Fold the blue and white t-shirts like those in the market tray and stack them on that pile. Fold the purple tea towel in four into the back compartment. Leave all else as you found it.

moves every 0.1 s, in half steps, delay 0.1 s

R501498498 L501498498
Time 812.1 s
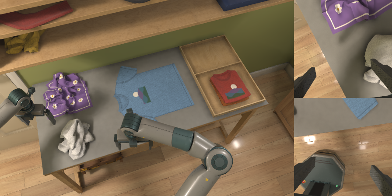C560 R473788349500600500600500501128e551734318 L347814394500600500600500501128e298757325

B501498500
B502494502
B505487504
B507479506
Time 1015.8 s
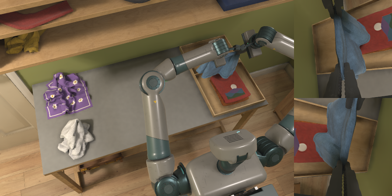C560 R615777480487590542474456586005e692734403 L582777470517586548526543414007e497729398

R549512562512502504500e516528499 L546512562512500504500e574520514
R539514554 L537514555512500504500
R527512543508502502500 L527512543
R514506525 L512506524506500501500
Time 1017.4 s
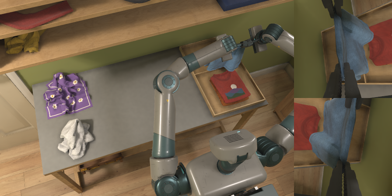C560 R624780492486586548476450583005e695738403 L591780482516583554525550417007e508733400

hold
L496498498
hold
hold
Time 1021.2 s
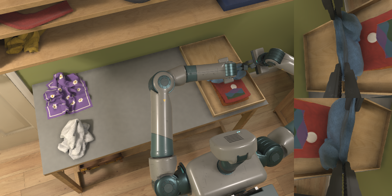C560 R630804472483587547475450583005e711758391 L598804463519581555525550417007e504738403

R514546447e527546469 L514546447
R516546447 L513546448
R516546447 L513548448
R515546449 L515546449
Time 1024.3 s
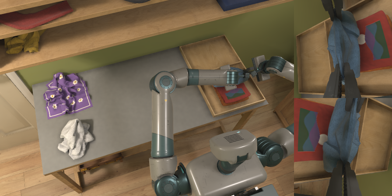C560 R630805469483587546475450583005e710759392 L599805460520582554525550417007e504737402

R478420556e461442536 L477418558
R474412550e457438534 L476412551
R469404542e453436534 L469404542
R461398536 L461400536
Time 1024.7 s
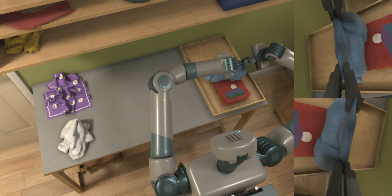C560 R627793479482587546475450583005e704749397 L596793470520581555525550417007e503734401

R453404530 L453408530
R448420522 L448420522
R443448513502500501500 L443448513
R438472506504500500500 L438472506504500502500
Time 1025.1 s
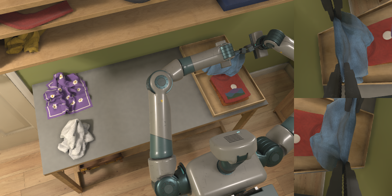C560 R620779484482587547475450583005e696740403 L589779475520581555525550417007e498730399

R429488494506500501500 L429490497505500503500e440494489
R418496489 L418496489e426494486
R406496481505500503500 L405496482505500503500e414494480
R397496476 L398496479e406500478
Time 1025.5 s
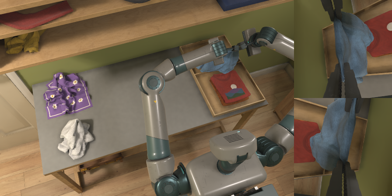C560 R608777484482586549475448582005e689735407 L577777475519580557524552418007e487729396

R391496475505498503500 L391498475504500500500e401502473
R389498474e432458532 L389500474504500500500e399504468
R389498476505500503500 L389500476
R390498477505500503500 L390498477504500502500
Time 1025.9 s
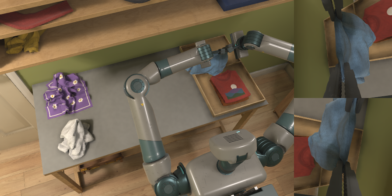C560 R591777481481584550475446581005e679728412 L560777472519579559524554420007e470729391

R393498480505500503500 L393498480505500503500
R397500485505498503500 L399500486
R403502492507500504500e420474528 L403504492507500504500
R404506498508500502500e418476527 L403508499507500504500
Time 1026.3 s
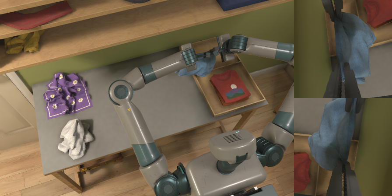C560 R574777479480583553476444579005e667723417 L543777470519577561524556421007e455731386

R404512502508500502500e415482528 L403514504507500504500
R402518506508500502500e414490532 L401518507508498502500e433528465
R402522510507500504500e411496533 L401522512508500502500e434532466
R401524516509500505500e411500533 L403526517508500502500e438534468
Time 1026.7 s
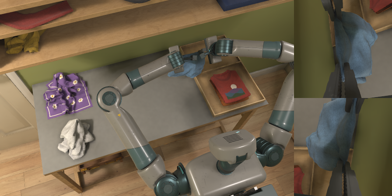C560 R559779480480580556477441577005e653720421 L527779471517575564523560423007e444735380

R402528519509498505500e409506532 L404528520507500504500
R405530523510498503500 L405532523507500504500
R407532524510498503500 L408532525510500503500
R410530525510500503500 L409532527510500503500
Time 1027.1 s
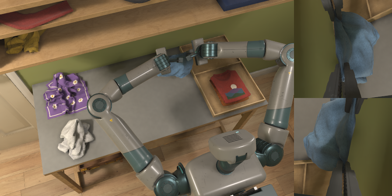C560 R543784483478578559477437574005e638721426 L512784475516573566522563425007e435741375

R411530528 L411532528510498503500
R412530531507500504500 L412530531508498502500
R410530539507500504500e405530523 L410532539508500502500
R407532544507500504500e402534519 L406532546
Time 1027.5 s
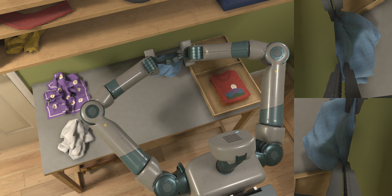C560 R528789489478575562478434572005e624725430 L497790480515570570522566428007e428748371

R409532550507500504500e400538518 L408534551505500503500
R414534548 L414534548
R437536535 L437536535
R460538513498500499500 L460538513498498499500
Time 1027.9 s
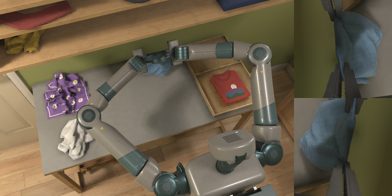C560 R514795497477573564479432570005e609731433 L483796488515569571521568430007e425755370

R489542478490500497500 L486542479490500497500e491518495
R505544446482500495500 L505544446482500495500e489506487
R521548421477500492500 L519546420477500492500
R526550406475498492500 L526550406474500493500
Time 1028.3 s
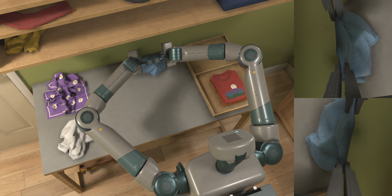C560 R511802494478577560478436574005e607733434 L480803485516572567522564426007e422756368

R528554407475500492500e509508505 L528554407474500493500
R527558413475500492500e508512506 L527558413474502493500
R527562422475500492500e504518509 L525562421475502492500
R526566428474500493500e502524513 L524564427475500492500
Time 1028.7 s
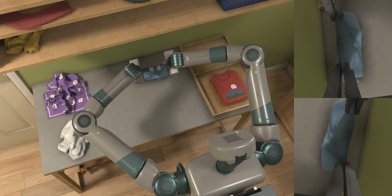C560 R514811479482585549475448582005e609734434 L483812471519580557525552418007e419758364

R525568430474500493500 L525568430475500492500
R523568433475500492500 L524570431476500494500
R523570433477500492500 L523570433476500494500
R522572432479500493500e480494494 L521570434479500493500
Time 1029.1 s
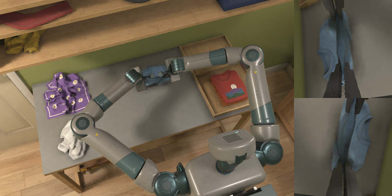C560 R518821469485591538474459587005e610737436 L487822461522585547527541413007e418761363

R521572434480500494500e460454473 L521572434479500493500e494526499
R522570437480500494500e450438463 L522570437480500494500e494526499
R520558449485500494500e455456470 L519560447484502496500e497522501
R518546462488500496500e468480483 L514548460488502496500
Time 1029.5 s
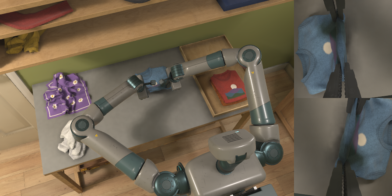C560 R521835458488596527472471592005e604730432 L490835449525590536528529408007e416766362

R511528479492500498500e480496494 L509528478
R506512488 L506512488
hold
L502500496497500501500
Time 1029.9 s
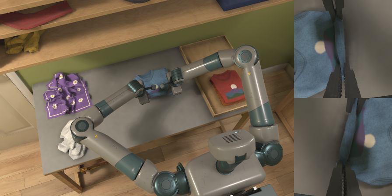C560 R522839454489597523472475593005e601729431 L491840446527591532527525407007e416767362

hold
hold
L503498499
hold
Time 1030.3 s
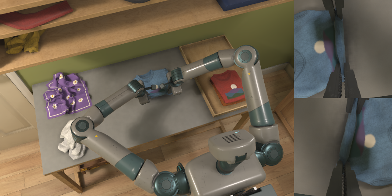C560 R522839454489597522472475593005e601729431 L491840446527591531527524407007e416767362

hold
R505500498 L507498499
R507500499
L507498499
hold
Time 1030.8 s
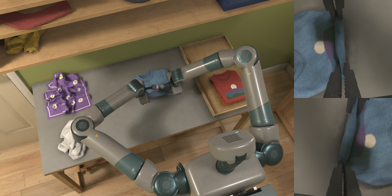C560 R523840454489597522472475593005e602729431 L492840446526591531527524407007e416767363

R503498499
hold
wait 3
R501498498500500500523 L505498496500500500521
R503494499498498499528 L504494493500500500525
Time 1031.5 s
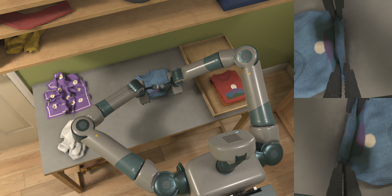C560 R523840454489597522472475593007e602729431 L492840446527591531527524407024e416767363

R508472502497490494500 L499472493495496502500
R514448507495478488500 L493448496489494503500
R520430510494468486500 L488428498486492506500
R524426515492460485500 L485426499483492507500
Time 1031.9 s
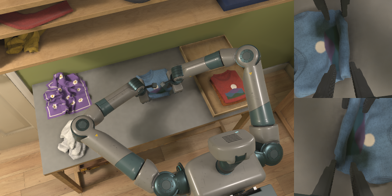C560 R524833455492598519462479590033e604728431 L491834445525593528530521407032e417763363

R523444516496458487500 L482444500487492507500
R520466517499456488500 L481466502491494504500
R516484517500454491500 L480482503495496504500
R516492517502454492500 L480488503495498504500
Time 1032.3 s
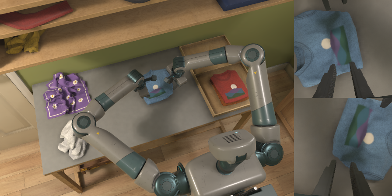C560 R527826458495599516440484578033e608728432 L487827445521595523532516407032e419759364

R515494519502452492500 L481490506497498505500
R515494519502454492500 L483492507497498505500
R512494520501454494500 L480494508e506492505
R512494520501454494500 L479494510498498504500
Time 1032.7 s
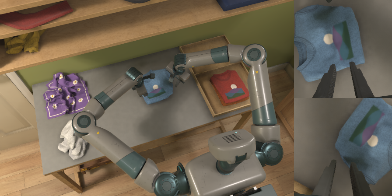C560 R529826461495599515421487560033e611731433 L484826447518596522533515407032e420758365

R510496521501454494500 L479494510498498504500
R510496521502452492500 L480494512497496505500
R509496522502454492500 L479494514
R509496522502454492500 L479496514495496504500
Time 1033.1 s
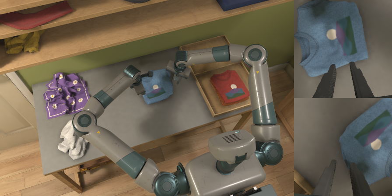C560 R531825465495599514408490537033e613734435 L481825449516596521534514407032e420756365

R508496524501454494500 L478496516
R506496523501454494500 L478496516497498505500
R505496525501454494500 L479496518497498505500
R502496526501454494500 L478496520
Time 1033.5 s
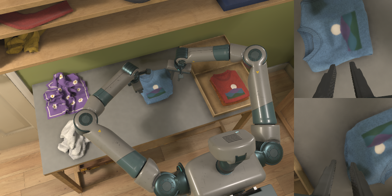C560 R531825469496599514401494512033e614737436 L477825452514597519535513407032e422756367

R501498525501452494500 L477496522498496504500
R500500527501452494500 L477498522498498504500
R498498526502452492500e484518505 L476498524497496505500
R496498525504456493500e482516504 L479498523
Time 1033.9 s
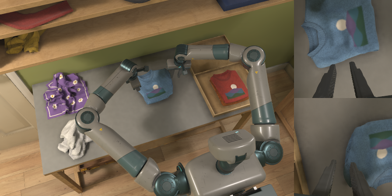C560 R531825473496599513401498485033e613741438 L473825456512598518536513408032e423757369

R496498516503468495500e485512503 L485498517498498504500
Re489510503
R501498503
hold
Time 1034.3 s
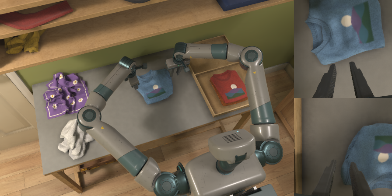C560 R531825476497599513404500471033e612741438 L471825458510598517537512408032e425756371

hold
hold
R495500506500486500500 L503500508501500503500
R486502513501470498500 L502502517500498504500
R479506518504458497500 L503504524
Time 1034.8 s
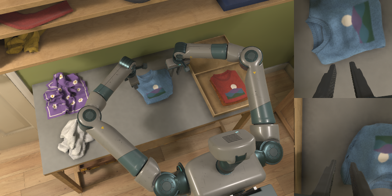C560 R530825477496599513406501466033e611742438 L471825459509598517537513408032e425756372

R477508522504454497500 L504506527498498504500
R477508522504452497500 L502506526498498504500
R477506522504452497500 L502506526499498506500
R478506520504452497500 L502506526499498506500e529500531
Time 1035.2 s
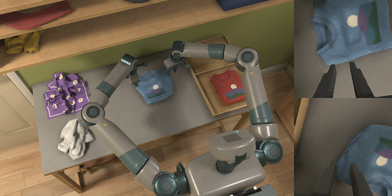C560 R526827481494599513418503442033e608746439 L471827463507598516538512408032e429757376

R478508520504452497500 L503508529499496506500e533498533
R476506521504452497500 L503506529
R476506521504452497500 L503506529500496504500
R476506521505454496500 L502506526500498504500
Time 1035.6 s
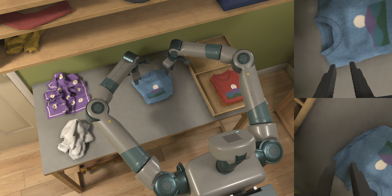C560 R522828484493599513437505423033e604750440 L471828468504599516539513409032e433756380

R477506522505454496500 L502506526499498506500
R477506522504452497500 L502506526499498506500
R477508522504452497500 L501506528
R477508522504452497500 L501506528500498504500
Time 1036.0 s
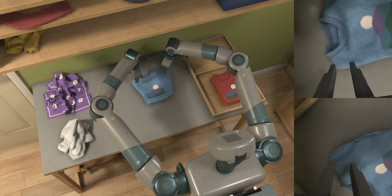C560 R518829488492599513457508410033e600753440 L471829472501599515540513409032e437757383

R476508521504452497500 L501506528500498504500
R476506521504452497500 L502506526499496506500
R477506522504454497500 L502506526499496506500
R478506520505454496500 L504506527499496506500
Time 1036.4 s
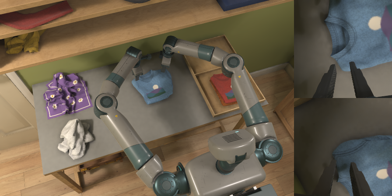C560 R514831492490599512486510402033e594758440 L471831478498599514541514410032e442758388

R479506518504456497500 L502506526
R485502512504466497500 L504504518
R492502507
hold
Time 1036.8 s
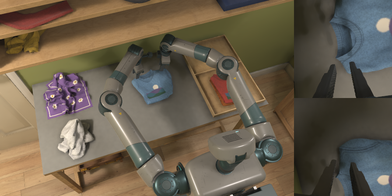C560 R511832495489599511506511401033e589761439 L472832481496599513541514410032e446760391

hold
hold
hold
R503502499497500501500 L498502495497496501500
R503506499496500500500 L496506491496490500500
